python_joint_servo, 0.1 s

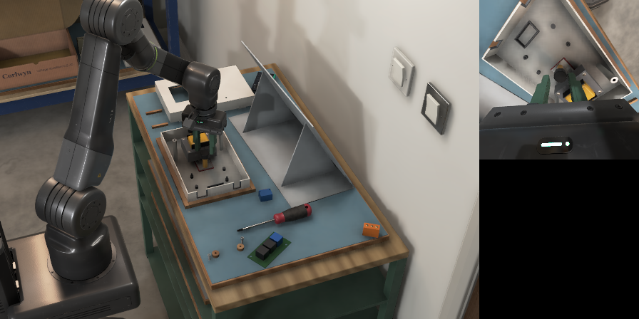R joints -39 36 96 0 48 167, 447 229 100, 0 0 -100, -79 62 0, 32. Torso joints 423. Base. Camera 19 -1194 1370, 26 70 -66, 94 -34 1
arm.servo_j([-0.680, 0.623, 1.682, -0.004, 0.839, 2.921])
arm.gripper.move(0.032)
torso.move(0.423)
base.move(0.000, 0.000, 0.000)

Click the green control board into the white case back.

arm.servo_j([-0.619, 0.558, 1.691, -0.005, 0.895, 2.756])
arm.gripper.move(0.072)
